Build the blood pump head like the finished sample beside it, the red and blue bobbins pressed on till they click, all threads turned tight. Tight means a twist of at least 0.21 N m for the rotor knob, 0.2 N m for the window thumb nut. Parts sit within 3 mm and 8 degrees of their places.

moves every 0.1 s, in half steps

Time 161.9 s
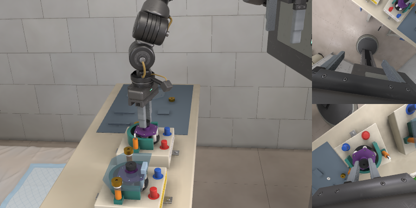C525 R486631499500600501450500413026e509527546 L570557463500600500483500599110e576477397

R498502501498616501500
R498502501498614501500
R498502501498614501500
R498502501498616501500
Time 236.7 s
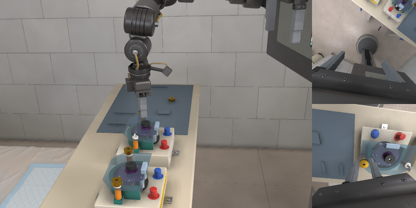C525 R483631516500600500528500404032e504540569 L570557463500600500483500599110e577478397

R502500499500386500500
R502500499500386500500e503474490
R500500500500384500500
R500500500500384500500
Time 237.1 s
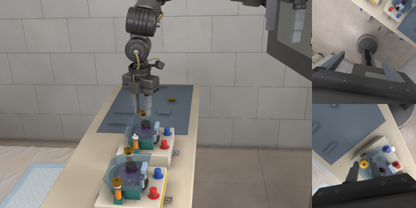C525 R483631516500600500590500456032e504535567 L570557463500600500483500598110e576477397

R500500500500384500500e504474486
R500498500500386500500
R500498500500386500500
R502500499500386500500
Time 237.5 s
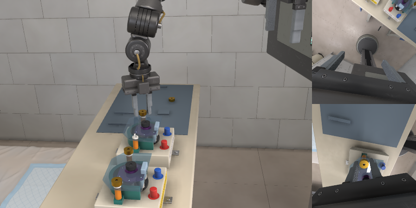C525 R483631516500600500593500537032e505530565 L570557463500600500483500599110e576477397

R500500500500384500500
R500500500500386500500e502494499
R500500500500386500500e500502503
R500500500500384500500e500502503
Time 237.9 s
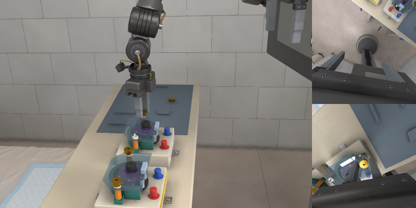C525 R483631516500600500535500594032e506528564 L570557463500600500483500599110e576477397

R500500503500386500500
R501498502500386500500e500500503
R502498499500386500500e498506504
R500500500500384500500e498506501
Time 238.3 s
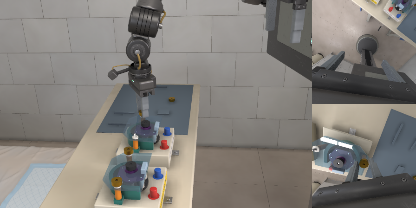C525 R483630516500600500454500589032e506528564 L570557463500600500483500599110e576477397

R498500501500386500500e500500500
R500500500500384500500e500500500
R500500500500386500500e500500500
R500500500500386500500e500498497
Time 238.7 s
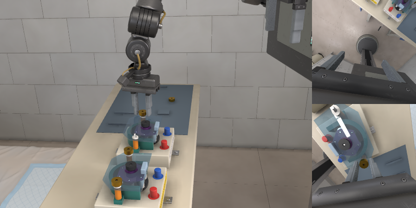C525 R483631516500600500406500535032e506528564 L570557463500600500483500599110e576477397

R500500500500384500500e500500500
R500500500500384500500e500500500
R500500500500384500500e500500500
R500498500500384500500
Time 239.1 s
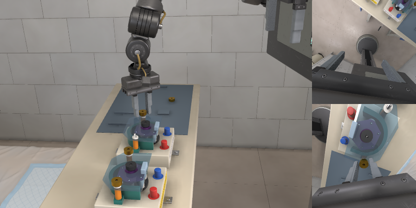C525 R483631516500600500416500445032e506528564 L570557463500600500483500599110e576477397

R502500499500386500500
R502500499500394500500
R500500500500432500500
R498498501500474500500
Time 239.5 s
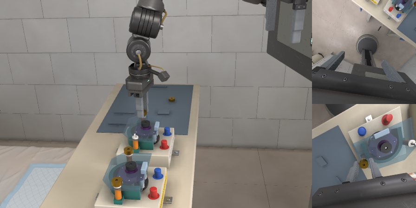C525 R483631516500600500472500404032e507524561 L570557463500600500483500599110e576477397

hold
R501500502500500500469
hold
hold
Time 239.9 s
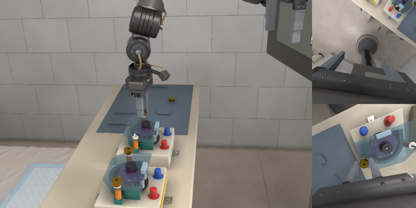C525 R483631516500600500474500403032e507524561 L570557463500600500483500599110e576477397

hold
hold
hold
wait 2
R500500500500546500500
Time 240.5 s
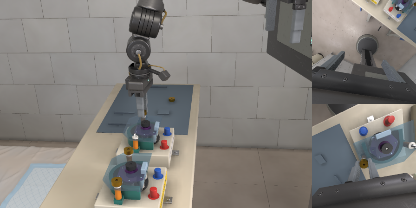C525 R483631516500600500474500404023e507524561 L570557463500600500483500599110e576477397

R500500500500594500500
R500500500500614500500
R500500500500614500500
R500500500500614500500
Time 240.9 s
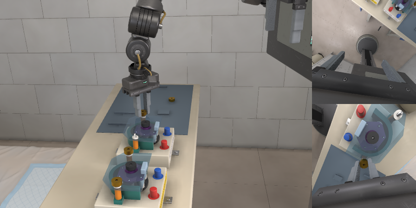C525 R483631516500600500415500447023e505529564 L570557463500600500483500599110e576477397

R500500500500614500500
R500500500500616500500
R500500500498616501500
R500500500498614501500
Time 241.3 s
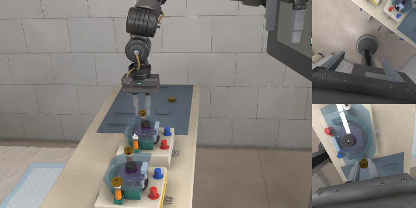C525 R483631516500600500404500527023e504535567 L570557463500600500483500599110e576477397

R500500500498614501500
R500498500500616500500e499506506
R500498500500616500500e500500500
R500498500500614500500e500498500
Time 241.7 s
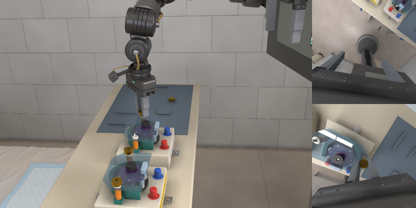C525 R483631516500600500447500585023e504538568 L570557463500600500483500599110e576477397

R500498500500614500500e500498500
R500498500498614501500e500498500
R500498500498614501500e500500500
R500498500500614500500e500498500
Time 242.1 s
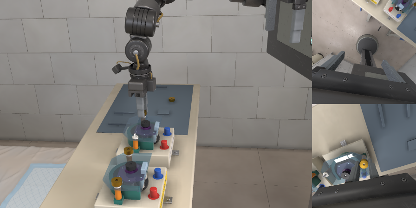C525 R483631516500600500536500593023e504538568 L570557463500600500483500599110e576477397

R500498500500614500500e500500500
R500498500500616500500e500504503
R500498500500616500500e500502500
R500498500498616501500e500500500
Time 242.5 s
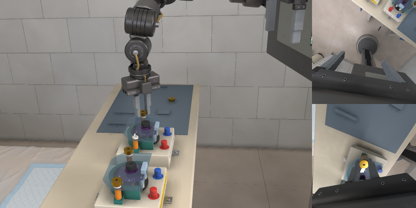C525 R483631516500600500593500536023e504538568 L570557463500600500483500599110e576477397

R500498500500616503500e501492502
R500498500500614500500e500500500
R500498500500614500500e500498497
R500498500500616500500e500498500
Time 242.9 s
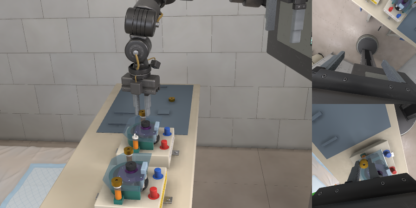C525 R483631516500600500589500455023e504538568 L570557463500600500483500599110e576477397

R500498500500616500500e500498500
R500498500500614500500
R500498500500606500510e499510506
R500498500500570500508
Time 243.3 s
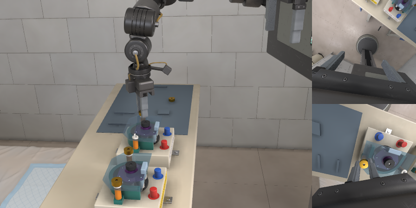C525 R483631516500600500529500404023e504540569 L570557463500600500483500599110e576477397

R500498500501528502500
hold
hold
hold
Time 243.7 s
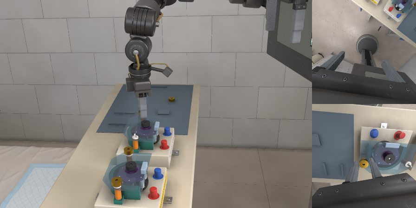C525 R483631516499600501516501401031e504540568 L570557463500600500483500599110e577477397

R501500502500454500500
R501500502500406500500
R500498500500384500500
R500500500500386500500e503476490
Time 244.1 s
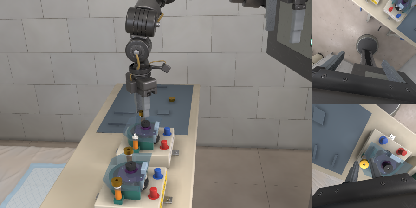C525 R483631516499600500564501424031e504537568 L570557463500600500483500599110e576477397

R500500500502386499500
R502500499502384499500
R502498499500386500500e506470488
R500498500500384500500
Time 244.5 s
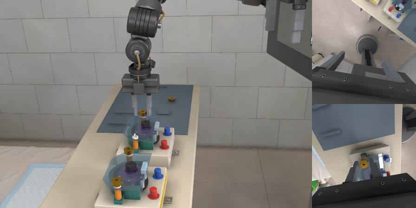C525 R483631516500600500600501496031e505532566 L570557463500600500483500599110e576477397

R498498501500386500500
R500500500500386500500
R501500502500386500500e502490493
R501500502502386499500e500500500
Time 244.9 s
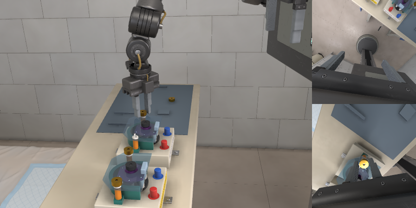C525 R483631516499600500577500564031e506528564 L570557463500600500483500599110e576477397

R500500500500384500500e498506501
R500500500500384500500e498506501
R500500500500386500500
R500500500500386500500e502494499
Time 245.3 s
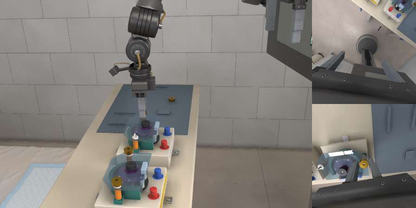C525 R483631516500600500494500600031e506528564 L570557463500600500483500599110e576477397

R500498500500384500500e500502500
R500498500500386500500e500500500
R500500500500384500500e498504501
R500500500500384500500e500500503
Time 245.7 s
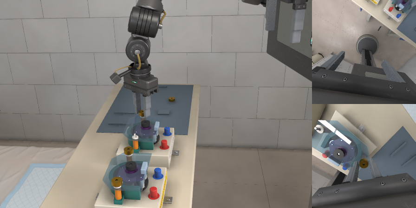C525 R483631516500600500422500562031e506528564 L570557463500600500483500599110e576477397

R500500500500386500500e500502503
R501500502501386502500
R501500502500384500500e500500500
R502498499500384500500e498506501
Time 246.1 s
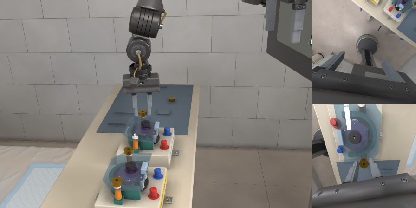C525 R483631516499600500401499484031e506527564 L570557463500600500483500599110e576477397

R500500500500386500500
R500500500500386500500e503490490
R500500500502386499500
R500500500502394499500
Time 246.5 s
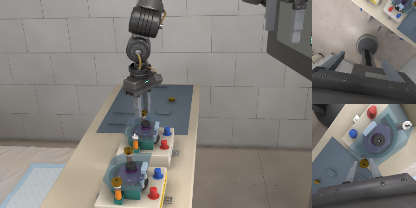C525 R483631516500600500446500416031e506526562 L570557463500600500483500599110e576477397

R500498500500432500500
R500498500500474500500
hold
R500502500500500500469
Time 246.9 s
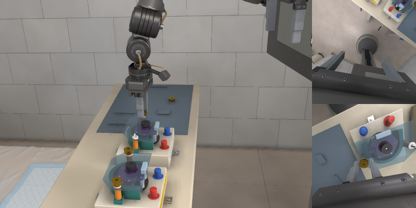C525 R483630516500600500474500403031e507524561 L570557463500600500483500599110e576477397

hold
hold
hold
hold
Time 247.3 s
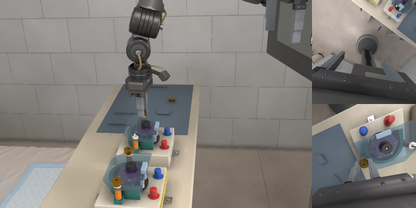C525 R483631516500600500474500403025e507524561 L570557463500600500483500599110e576477397

hold
R500498500500546500500
R500498500500594500500
R500498500498614501500
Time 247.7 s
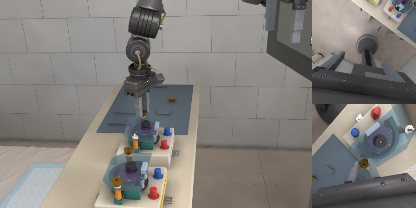C525 R483631516500600500436500423025e506526562 L570557463500600500483500599110e576477397

R500498500498614501500
R500498500498614501500
R500498500498616501500
R500498500498614501500
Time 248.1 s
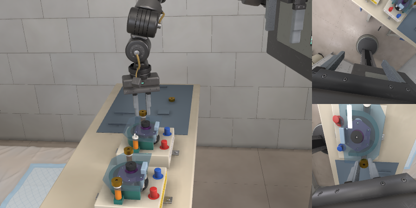C525 R483631516500600500400500496025e505532566 L570557463500600500483500599110e576477397

R500498500498614501500e497516510
R500498500498616501500
R500498500500616500500
R500498500500614500500
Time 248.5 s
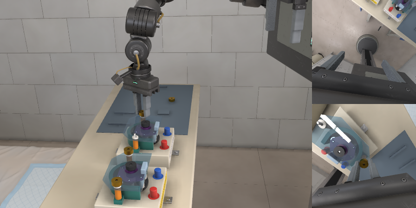C525 R483631516500600500430500571025e504537568 L570557463500600500483500599110e576477397

R500498500500616500500e498508501
R500498500500614500500e500498500
R500498500501614502500e500496497
R500498500501616502500e500502503
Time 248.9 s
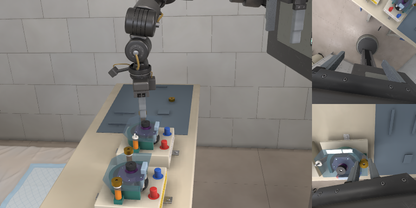C525 R483631516500600500506500600025e504538568 L570557463500600500483500599110e576477397

R500498500500616500500e500498500
R500498500500614500500e500500500
R500498500501614502500e500496497
R498498501500616503500e500500500
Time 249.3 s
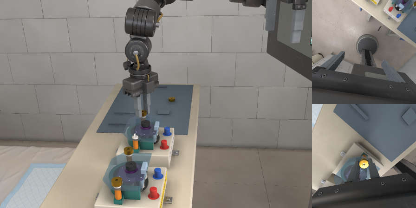C525 R483631516500600500578500563025e504538568 L570557463500600500483500599110e576477397

R500498500498614501500e501492502
R500498500498616501500
R500498500500616500500e500498500
R500498500500614500500e500498500
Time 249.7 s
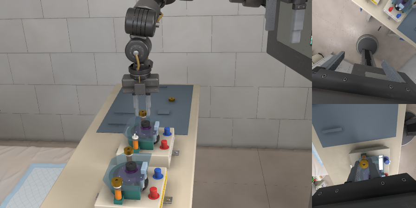C525 R483631516500600500599500484025e504538568 L570557463500600500483500599110e576477397

R501498502500614500500e502490499
R501498502500614500500
R501498502500616500500e500498500
R501498502498618501500
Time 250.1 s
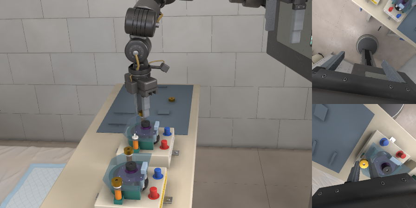C525 R483631516500600500554500416025e504538568 L570557463500600500483500599110e576477397

R501498502498608501510e499506506
R501496502500568500507
hold
R502500499500504500500
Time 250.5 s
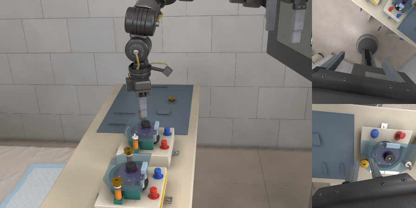C525 R483630516500600500517500401032e504539569 L570557463500600500483500599110e576477397

hold
hold
hold
hold
R500498500500454500500
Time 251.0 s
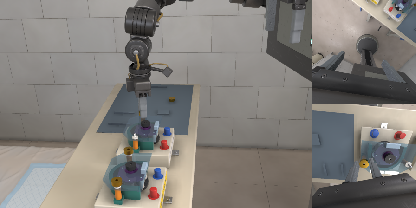C525 R483631516500600500517500401032e504539569 L570557463500600500483500599110e576477397

R500500500500408500500
R500500500500388500500
R500500500500386500500e504470489
R500498500500388500500
